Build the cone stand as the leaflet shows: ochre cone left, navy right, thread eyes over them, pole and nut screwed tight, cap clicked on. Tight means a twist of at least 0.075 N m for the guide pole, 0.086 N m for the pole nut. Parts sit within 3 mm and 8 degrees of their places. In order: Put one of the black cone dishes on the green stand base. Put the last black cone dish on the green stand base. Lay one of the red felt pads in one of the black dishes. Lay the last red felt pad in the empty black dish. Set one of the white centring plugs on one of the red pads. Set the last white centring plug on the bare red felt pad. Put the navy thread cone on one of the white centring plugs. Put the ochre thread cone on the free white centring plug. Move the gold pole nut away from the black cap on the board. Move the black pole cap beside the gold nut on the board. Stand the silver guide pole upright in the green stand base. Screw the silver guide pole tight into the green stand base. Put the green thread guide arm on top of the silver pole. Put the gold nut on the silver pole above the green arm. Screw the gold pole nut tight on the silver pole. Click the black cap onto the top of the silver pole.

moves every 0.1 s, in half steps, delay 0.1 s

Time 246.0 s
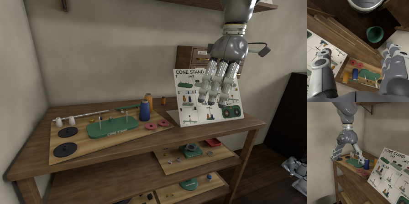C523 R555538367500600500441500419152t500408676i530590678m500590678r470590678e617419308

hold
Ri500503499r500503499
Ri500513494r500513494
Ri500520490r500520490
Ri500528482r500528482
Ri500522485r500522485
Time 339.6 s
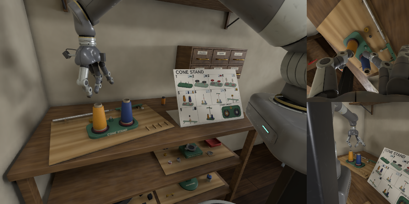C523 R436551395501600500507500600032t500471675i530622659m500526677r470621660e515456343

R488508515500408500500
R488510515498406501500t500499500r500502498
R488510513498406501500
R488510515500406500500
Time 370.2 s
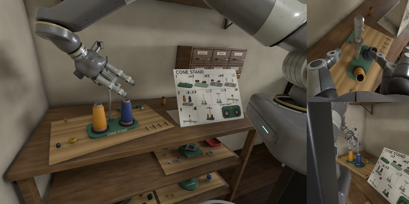C523 R450547404534576556585501447077t500441676i530624657m500541678r470624657e518458362

R501444510462540530500t500511500m500489500
R502434506460546537500t500512500m500495500
R503434501463548539500t500512500m500496500
R502436499469544538500t500512500
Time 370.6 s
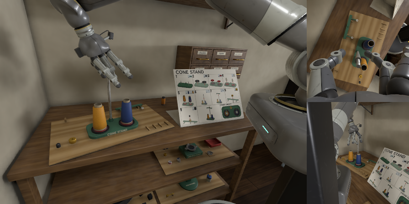C523 R450536406527592527567502426053t500453676i530624657m500529678r470624657e528454376

R501444497477540536500t500512500m500498500
R502460495482532527500
R501476496486522522500t500506499i500498502m500489497r500498502e547480526
R499492498492512513500t500504500i500501500m500499500r500501500
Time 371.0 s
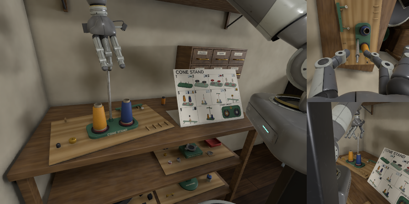C523 R450524405507600504542501409038t500466676i530624657m500527678r470624657e542446384

R502500499496508508500t500506499i500499501m500493498r500499501
R499506498t500503500i500501499m500505501r500501499
R500508500t500502500
Ri500503497r500503497
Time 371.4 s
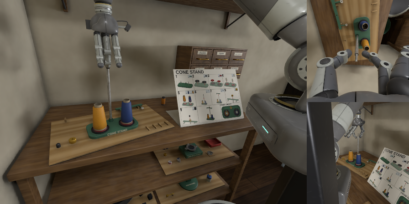C523 R450524404500600500535500406028t500471676i530623659m500522677r470623659e546444387

R500502500
hold
hold
hold
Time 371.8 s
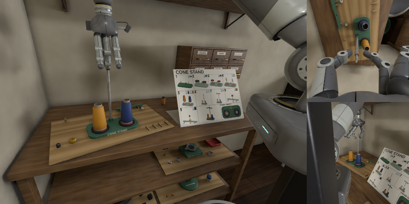C523 R450524404500600500535500406032t500471676i530623659m500526678r470622659e546444387

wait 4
R501502502t500505500i500502498m500496500r500502498
R499502504
Rm500496500
Rt500505500m500496500
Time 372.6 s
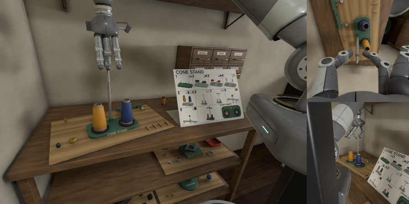C523 R450525405500600500535500406025t500475676i530622660m500523678r470622660e546444387

Rt500504500m500496500
Rt500504500m500496500
Rt500504500m500496500
Rt500504500m500496500
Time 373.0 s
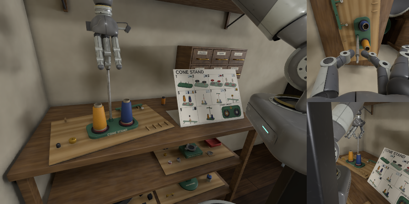C523 R450525405500600500535500406017t500479676i530622660m500519678r470621660e546444387

Rt500504500m500496500
Rt500504500m500496500
Rt500499500m500496500
Rm500496500
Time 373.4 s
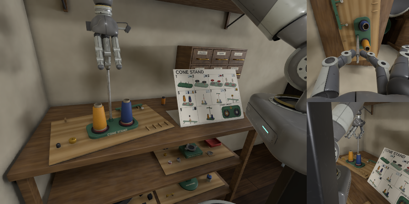C523 R450525405500600500535500406010t500482676i530622660m500515678r470621660e546444387

Rt500505498i500502498m500494497r500502498
Rt500511496i500499501m500488494r500499501
Rt500515494i500495504m500482491r500495504
Ri500492506r500492506
R500498500498506501500t500513495i500491507r500491506
R499498498500542500500i500492506r500492506e495482472
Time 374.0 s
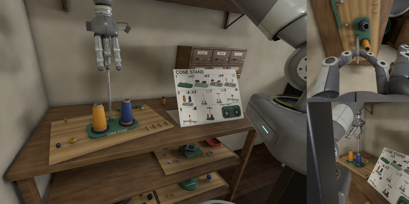C523 R450525405500600500535500406006t500483675i530615665m500513677r470615665e546444387

R499498498500580500500i500492505r500492505e489474455
R499498498500596500500i500496502m500482492r500492505
R500498500500598500500i500498501r500496503
R500498500500598500500i500495503r500495503
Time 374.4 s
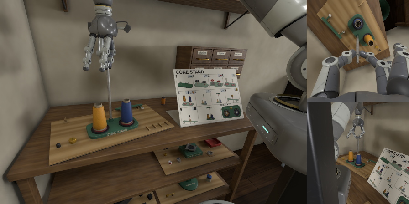C523 R450525405500600499476500403006t500483675i530607671m500513677r470605672e544441381

R499498498502598499500i500493504
R500498500502598499500i500494503r500502499
R500498500501600502500
R500498500501600502500i500497501
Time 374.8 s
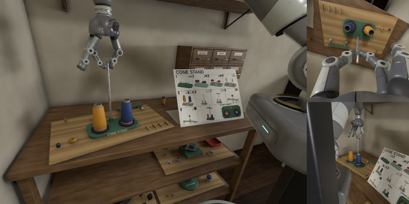C523 R450525405500600500416500446006t500484675i530601674m500513677r470600675e543440377

R500498500500598500500i500496502
R500498500500598500500
R500498500500598500500i500496502e496498489
R500498500500598500500
